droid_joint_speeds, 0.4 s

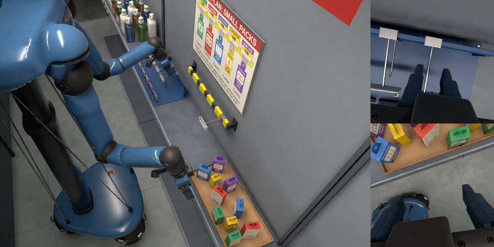R joints 45 2 122 11 -111 -34, 377 -458 987, 29 -3 -96, -10 -99 0, 94. L joints 14 9 96 4 -85 -11, 560 318 904, 36 1 -93, 5 -100 0, 30. Torso joints 751. Base. Camera 141 -951 1988, 26 60 -76, 94 -35 4

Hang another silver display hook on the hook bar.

[0.00, 0.00, 0.00, 0.00, 0.00, 0.00, 0.00, 0.04, 0.01, -0.03, 0.01, 0.02, -0.04, 0.68, 0.000, 0.000, 0.000, 0.000]
